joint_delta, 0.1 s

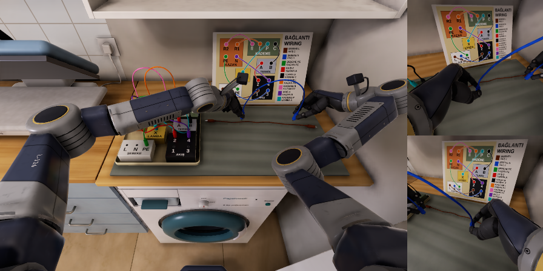R joints 7 63 52 68 6 -108 -26, 595 -331 1024, 0 61 -79, 100 0 0, 1, tips 14 35 125, 16 58 127, 6 45 64, -10 43 57, -22 42 51. L joints 11 83 -87 76 55 -46 88, 597 -131 1025, 0 -61 -79, -100 1 0, 0, tips 16 -36 125, 16 -58 126, 7 -45 63, -10 -43 56, -22 -42 50. Torso joints 590. Base. Head 0 48. Camera 114 -1 1449, 67 0 -75, 0 -100 0

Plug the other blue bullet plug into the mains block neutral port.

R500500500500500500500499t501507498i501492498m500500503r500499502l501499501 L500500500500500500500499t501487495i502514495m500500500r500500500l501501501 B500500500
